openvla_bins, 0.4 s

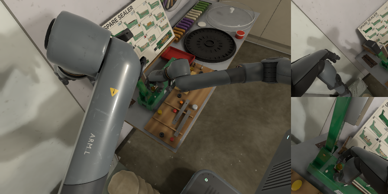R 47 -43 894, 1 55 84, -86 -42 29, 17, tips 17 24 124, 26 70 125, 6 44 75, -13 40 67. L -148 -32 454, 7 55 83, 74 53 -41, 96, tips 17 13 122, 29 -106 123, 6 -107 125, -18 -107 121. Base. Camera 1660, -7 -55 -83

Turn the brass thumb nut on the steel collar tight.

112 124 132 128 128 128 39 128 128 128 128 128 128 128 128 128 128 128 128 128 128 128 128 128 128 255 128 128 128 128 128 128 128 128 128 128 128 128 128 128 128
